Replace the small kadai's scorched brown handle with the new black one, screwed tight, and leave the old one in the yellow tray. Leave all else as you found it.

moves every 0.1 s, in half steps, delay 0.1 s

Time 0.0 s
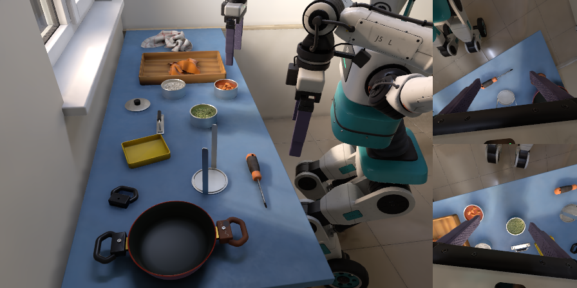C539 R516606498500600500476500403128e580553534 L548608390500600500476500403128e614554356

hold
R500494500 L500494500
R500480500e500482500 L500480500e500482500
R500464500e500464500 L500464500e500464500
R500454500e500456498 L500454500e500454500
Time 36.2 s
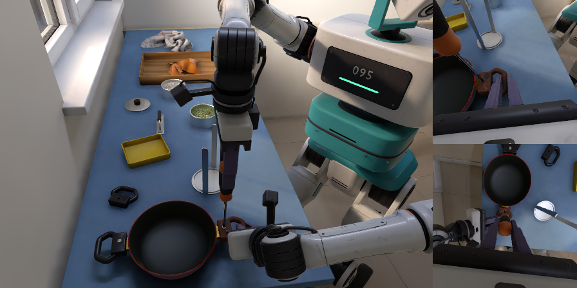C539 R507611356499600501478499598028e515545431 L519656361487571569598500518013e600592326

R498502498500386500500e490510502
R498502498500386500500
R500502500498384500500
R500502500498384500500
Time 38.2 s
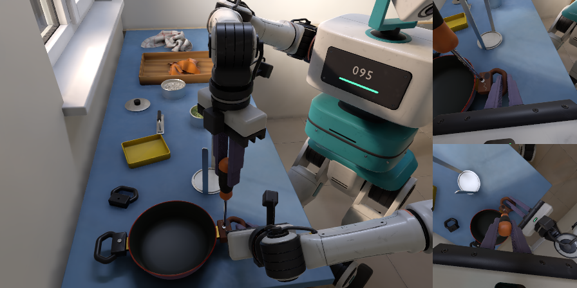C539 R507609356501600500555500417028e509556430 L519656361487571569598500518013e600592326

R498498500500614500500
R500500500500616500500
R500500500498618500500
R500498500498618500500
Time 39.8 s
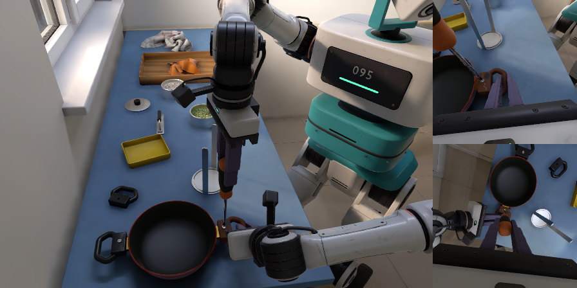C539 R507609356500600501479499598028e515545431 L519656361487571569598500518013e600592326

R500500500500618500500
R500498500500618500500
R500500502500616500500
R502500500500608500500
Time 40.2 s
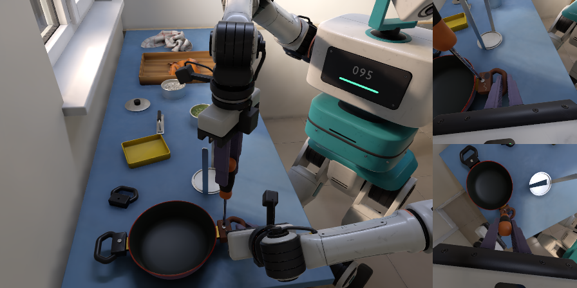C539 R507609356500600501562499578028e517543430 L519656361487571569598500518013e600592326

R500500500500576500500e514488497
R500500500500540500500
R500498500500516500500
hold
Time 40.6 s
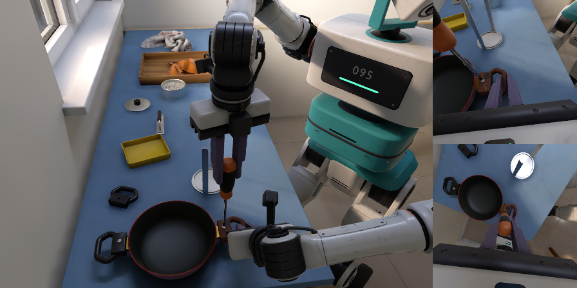C539 R507609356500600501592499540028e519540430 L519656361487571569598500518013e600592326

hold
hold
R500504500
R500508502
R500510502500492500500
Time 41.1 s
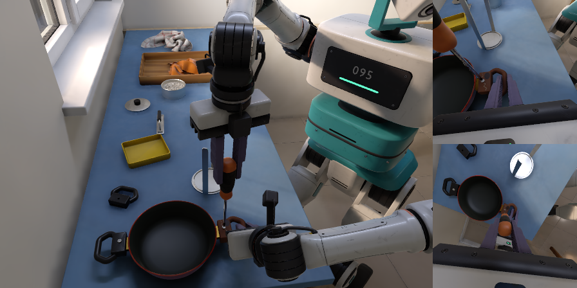C539 R507609356500600501592499540028e520540430 L519656361487571569598500518013e600592326

R500508500500478500500
R500506500500442500500
R500504500500408500500
R500502500500392500500
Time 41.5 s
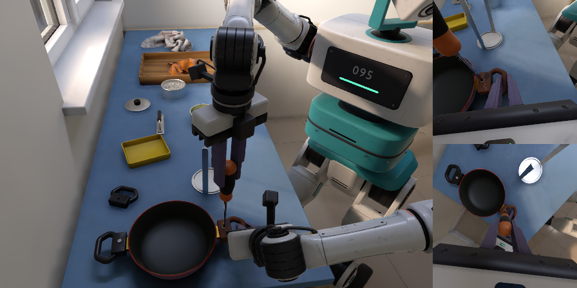C539 R507611356500600501575500566028e518541430 L519656361487571569598500518013e600592326

R500502500500388500500
R498502500500386500500
R498502500500386498500
R498502500500386500500
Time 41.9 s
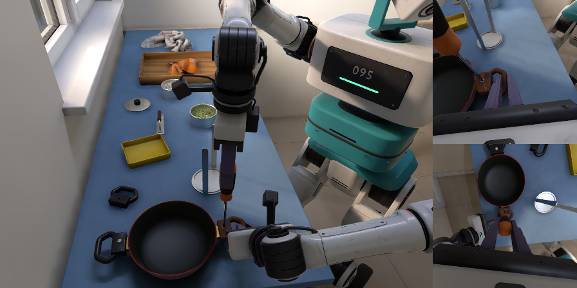C539 R507611356499600501500499600028e515545431 L519656361487571569598500518013e600592326

R500502500500384500500e492508502
R500502500500384500500
R500502500500386500500
R498502498500386500500
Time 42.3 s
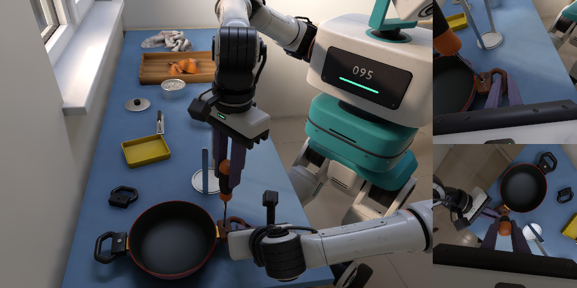C539 R507611356499600500424499565028e513547431 L519656361487571569598500518013e600592326

R498502498500386500500
R500502498500386500500
R500502500500384500500
R500502500500384500500
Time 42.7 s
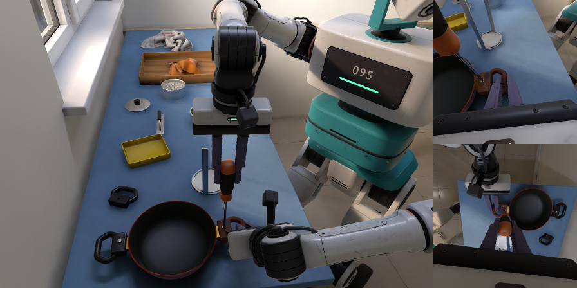C539 R507611356499600500401499484028e511550431 L519656361487571569598500518013e600592326

R500502500500386498500e494508503
R500502498500386498500
R500502498500386500500
R500502500500386500500
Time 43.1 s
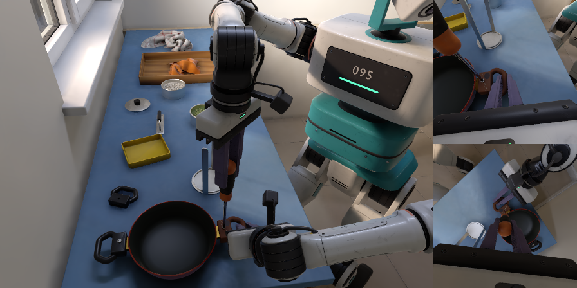C539 R507611356500600500448500415028e509553431 L519656361487571569598500518013e600592326

R500502500500384498500
R500502500500384498500
R500500500500388500500
R502498500500404500500
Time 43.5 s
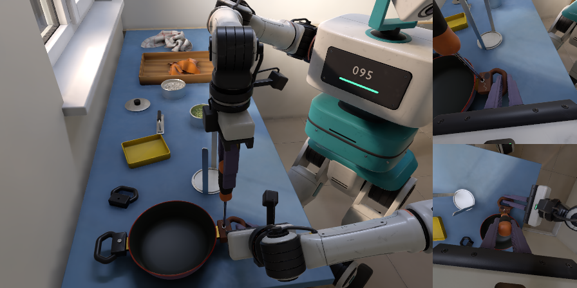C539 R507610356500600500531500405028e508556431 L519656361487571569598500518013e600592326

R500494500500428498500
R500490500500472498500
R502488500500520500500
R502490500500566502500e507484503
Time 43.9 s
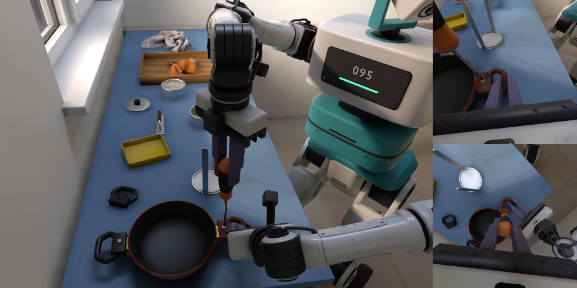C539 R507609356501600500564499423028e508557430 L519656361487571569598500518013e600592326

R500496500500600500500e505482505
R500498498498614500500
R498500500500618500500
R500500500500618500500
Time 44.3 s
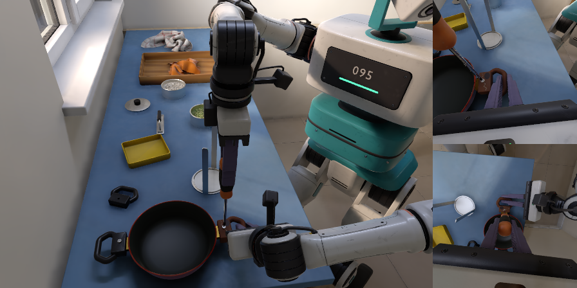C539 R507608356500600500496500400028e509554431 L519656361487571569598500518013e600592326

R500500500500618500500
R500500500500618500500
R500498500498618500500
R500498500498616500500
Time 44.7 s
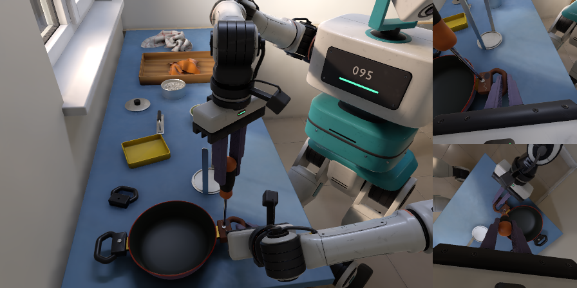C539 R507609356500600500419500441028e510552431 L519656361487571569598500518013e600592326

R500498500500616500500e511482502
R500500500500618500500
R500500500500618500500
R500500500500618500500
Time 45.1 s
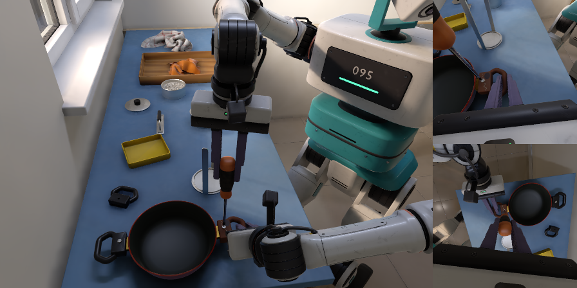C539 R507608356499600500403499525028e512549431 L519656361487571569598500518013e600592326

R500498500500618500500
R500498500500618500500
R498500500500618500500e514484499
R500500500500616500500
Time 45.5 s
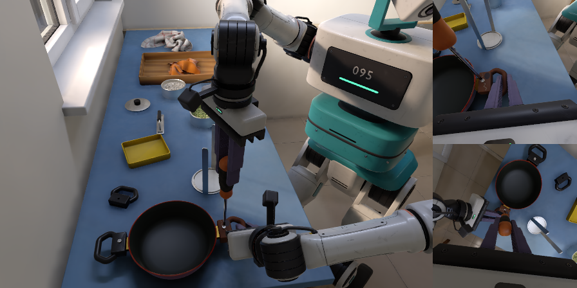C539 R507608356500600500458500591028e513546431 L519656361487571569598500518013e600592326

R500498500500616500500
R500500500500618500500
R500500500500618500500
R500500502502616500500
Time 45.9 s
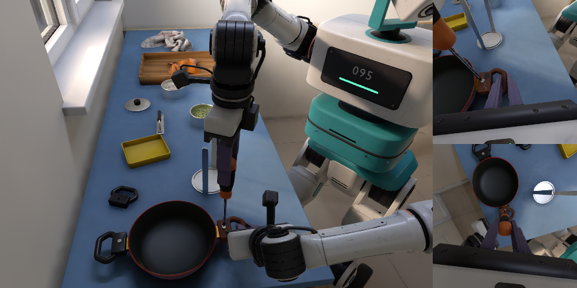C539 R507608356500600500544500590028e516543431 L519656361487571569598500518013e600592326

R500498500500608500500
R502498500500576500500
R502500502500540500500
R500500500500516500500
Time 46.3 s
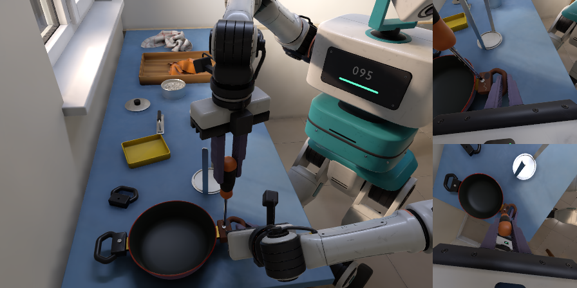C539 R507608356500600501590499543028e519541430 L519656361487571569598500518013e600592326

hold
hold
hold
R500504500
R500508500
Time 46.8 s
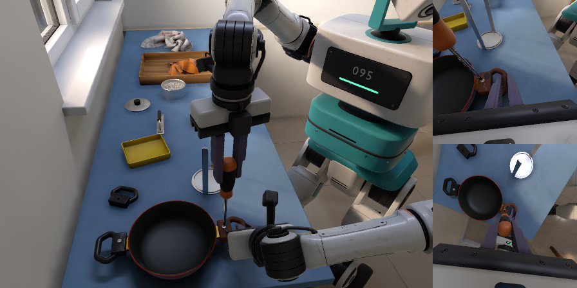C539 R507608356500600500592500540028e519541430 L519656361487571569598500518013e600592326

R498510500500492500500
R498508500500478500500e500500500
R500506500500442500500
R502502500500408500500
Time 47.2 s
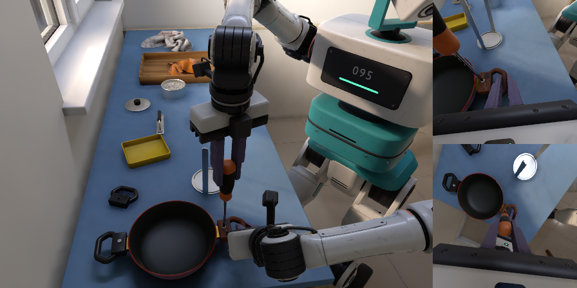C539 R507610356500600501586499552028e518541430 L519656361487571569598500518013e600592326

R500502500500392500500
R500502500500388500500
R500500500500386500500
R498500500500386500500
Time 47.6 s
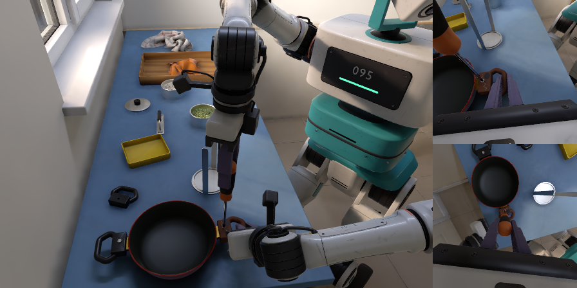C539 R507610356499600501521499598028e516544430 L519656361487571569598500518013e600592326

R498500500500386500500
R498500500500386500500e491508504
R500500500500384500500
R500500498500384500500
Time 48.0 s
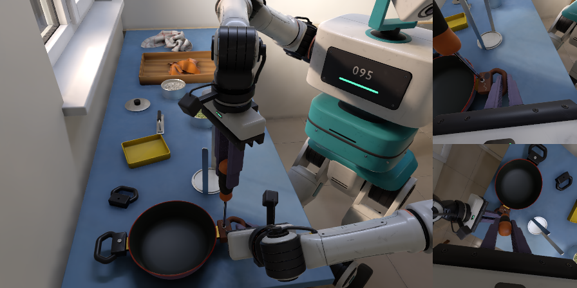C539 R507610356499600500440499580028e513547431 L519656361487571569598500518013e600592326

R500500498500386500500
R500500500500386500500
R500500500498386500500
R500500500498384500500
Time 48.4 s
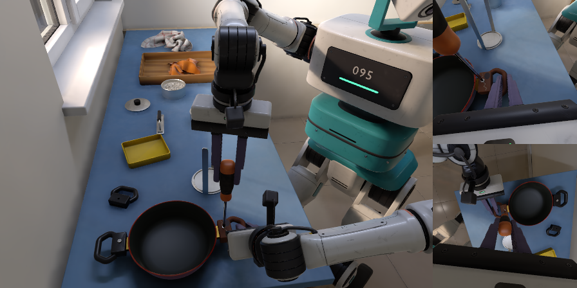C539 R507610356499600500400499506028e511550431 L519656361487571569598500518013e600592326

R500500498500384500500e494510501
R500500498500386500500
R500500498500386500500
R500500500500386498500
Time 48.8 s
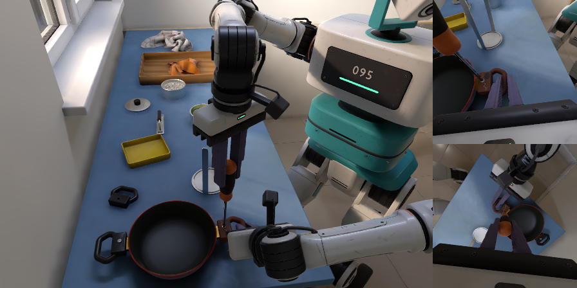C539 R507610356500600500431500428028e510552431 L519656361487571569598500518013e600592326

R500500500500386498500
R500500500498384500500
R500500500500384500500e498506500
R500500498500388500500
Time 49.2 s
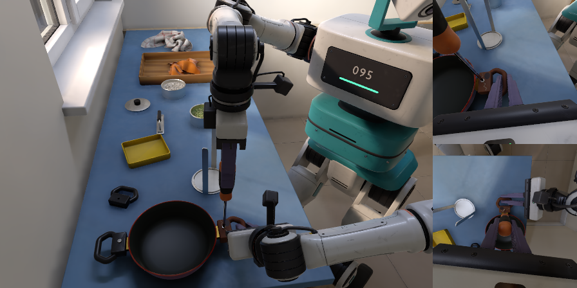C539 R507610357500600500511500401028e508555431 L519656361487571569598500518013e600592326

R502498498500404500500
R502494500500428500500
R500488500500472498500
R500488500500520498500
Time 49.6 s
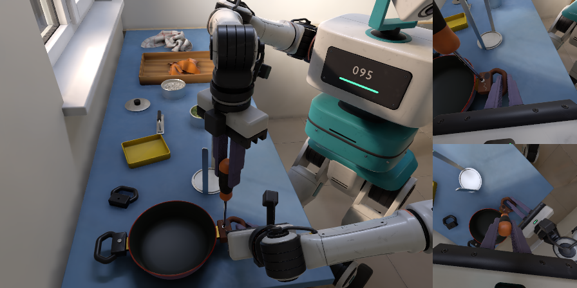C539 R507610356501600500567500426028e508556430 L519656361487571569598500518013e600592326

R500492500500566500500
R500496500500600502500
R500498500500614500500
R500500500500618500500e505484505
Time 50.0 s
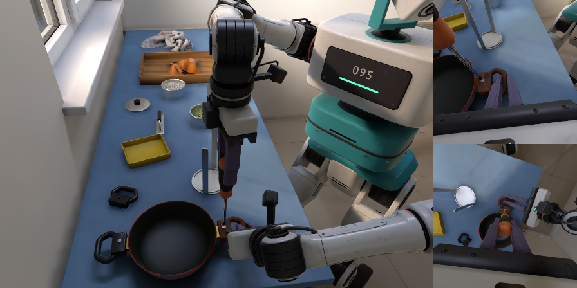C539 R507608356500600500518500402028e509555430 L519656361487571569598500518013e600592326

R500500500500618500500
R500498500498618500500
R500500500498618500500
R498500500500618500500
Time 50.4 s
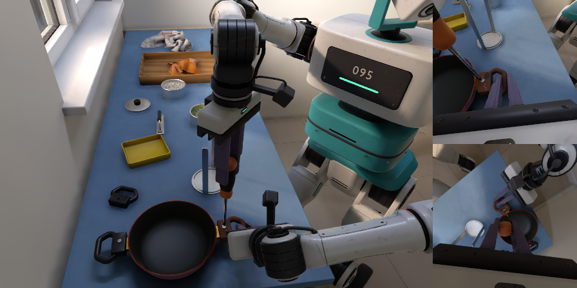C539 R507608356500600499435499424028e510552431 L519656361487571569598500518013e600592326

R500500500500616500500
R500498500500616500500
R500500500500618500500e512482500
R500500500500618500500
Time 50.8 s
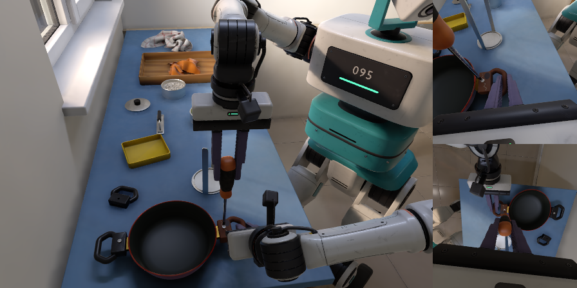C539 R507608356500600500400500502028e511550431 L519656361487571569598500518013e600592326

R500498500500618500500
R500498500500618500500
R500498500500618500500
R500500500500618500500
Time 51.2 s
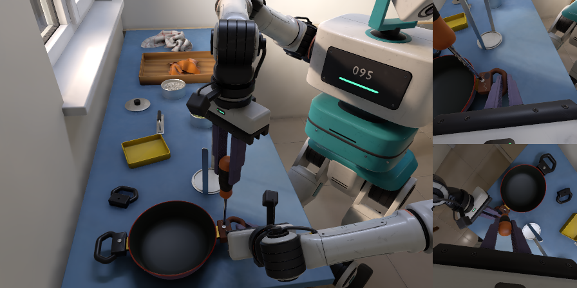C539 R507608356500600500439499579028e513547431 L519656361487571569598500518013e600592326

R500500500500616500500
R500500502500616500500e514482497
R500500502500618500500
R500498500500618500500
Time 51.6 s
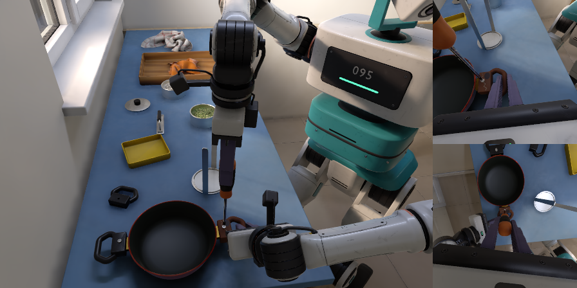C539 R507608356500600500523500597028e515544431 L519656361487571569598500518013e600592326

R500498500500616500500
R500500500500608500500
R502500500502576500500
R502500500502540500500
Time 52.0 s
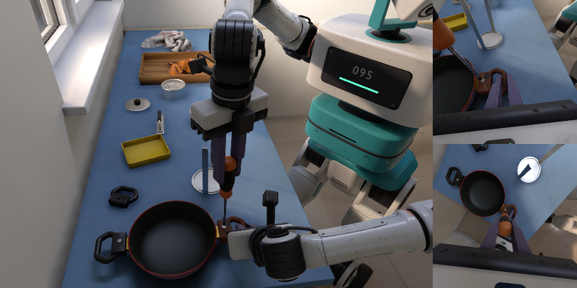C539 R507608356500600500587500550028e518541431 L519656361487571569598500518013e600592326

R500500500500516500500
hold
hold
hold
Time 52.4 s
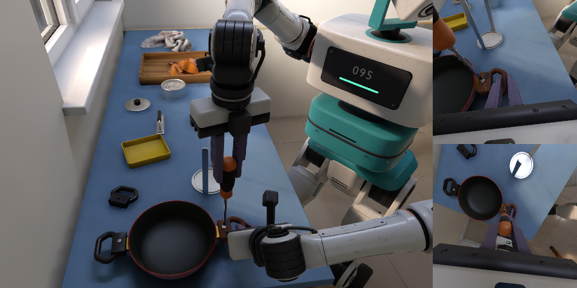C539 R507608356500600501592499540028e519541430 L519656361487571569598500518013e600592326

R500502500
R500506502
R500510502500492500500
R498510500500478500500
R498508500500442500500
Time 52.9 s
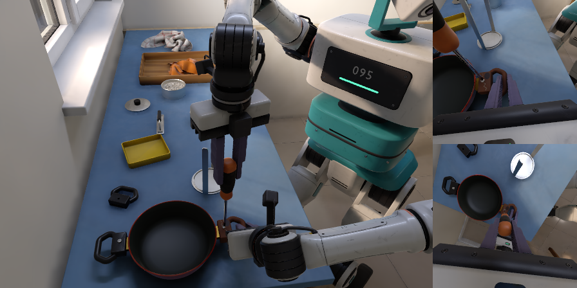C539 R507610357500600501590499544028e518541430 L519656361487571569598500518013e600592326

R500504500500408500500
R500502500500392500500
R500502500500388500500e492508502
R500502500500386500500
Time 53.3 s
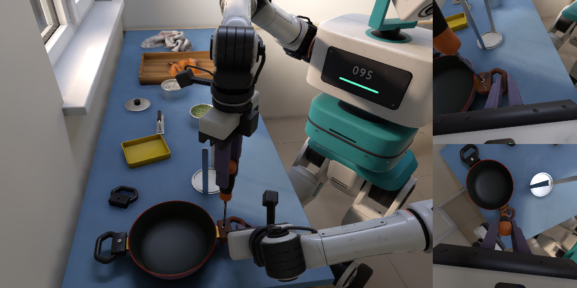C539 R507610356500600501542500591028e516544431 L519656361487571569598500518013e600592326

R500502500500386500500
R498502500500386500500
R498502500500384500500
R500500500500384500500
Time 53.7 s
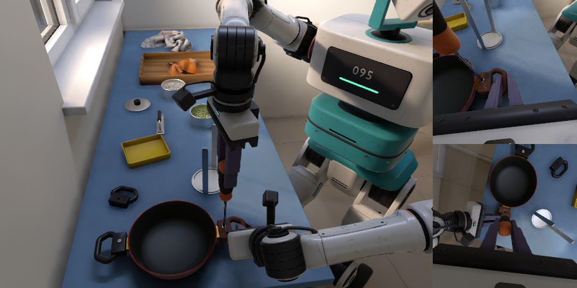C539 R507610356500600500458500591028e514546431 L519656361487571569598500518013e600592326

R500500500500386500500
R500500500500386500500
R500500500500386500500
R500500498500386500500e494508501
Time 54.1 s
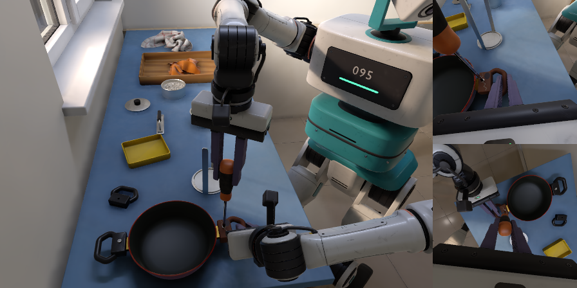C539 R507610356499600500404499527028e511549431 L519656361487571569598500518013e600592326

R500500500500384500500
R500500500500384500500
R500500500500386500500
R500500498500386498500
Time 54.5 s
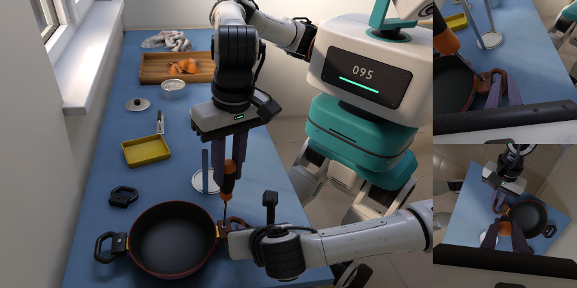C539 R507610356500600500417499444028e510552431 L519656361487571569598500518013e600592326

R500500500500386498500
R500500500500384500500
R500500500500384500500
R500500500500386498500e500506498
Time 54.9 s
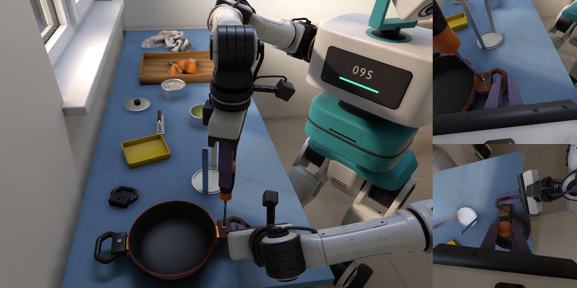C539 R507610356500600500489500401028e508555431 L519656361487571569598500518013e600592326

R500500500500388500500
R502498500500404500500
R502494500500428500500
R500488500500472500500
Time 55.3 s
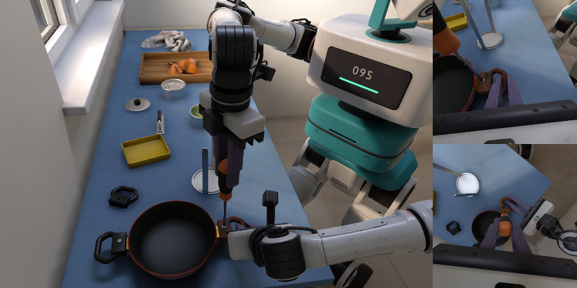C539 R507610356501600500561500420028e508556430 L519656361487571569598500518013e600592326

R500488500500520500500
R500492500500566500500
R500496500500600500500
R500498500500614500500
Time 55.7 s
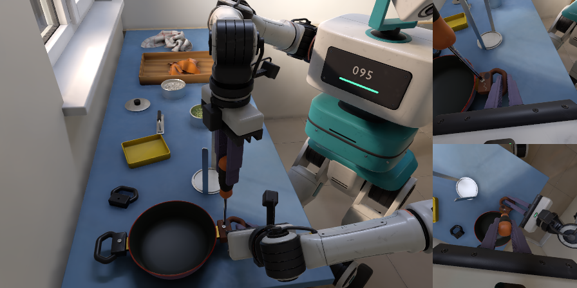C539 R507608356501600500538500408028e509555430 L519656361487571569598500518013e600592326

R500500500500616500500e503486506
R500500500498618500500
R500500500498618500500
R500500500500618500500
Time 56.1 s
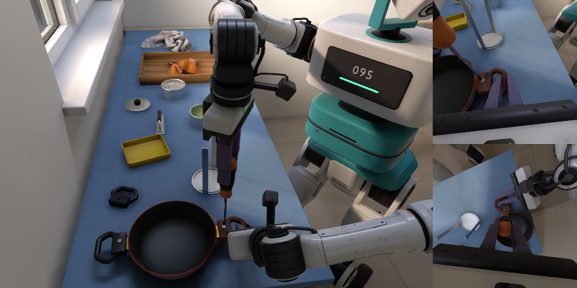C539 R507608356500600499453499412028e509553431 L519656361487571569598500518013e600592326

R500500500500618498500
R500498500500618500500
R498498500500618500500e511482502
R500500500500616500500
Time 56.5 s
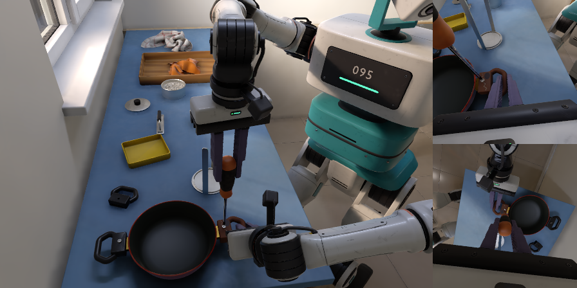C539 R507608356500600500402500481028e510551431 L519656361487571569598500518013e600592326

R500500500500616500500
R500500500500618500500
R500498500500618500500
R500498500500618502500
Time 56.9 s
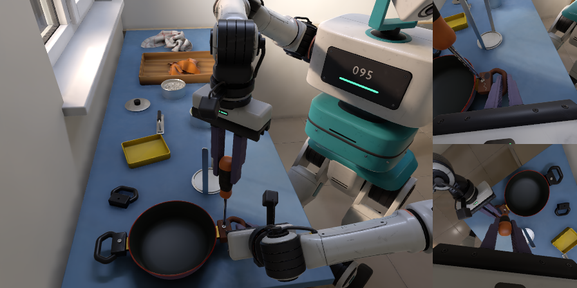C539 R507608356500600500423500564028e512548431 L519656361487571569598500518013e600592326

R500500500500618502500
R500500500500618500500e516482497
R500498500500618500500
R500498500500616500500
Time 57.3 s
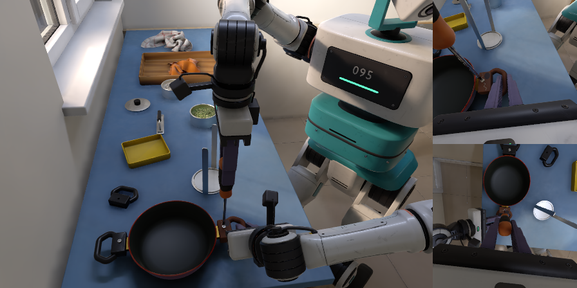C539 R507608356499600501501499600028e515545431 L519656361487571569598500518013e600592326

R500500500500616500500
R500500502500616500500
R502500502500608500500
R502498500500576500500
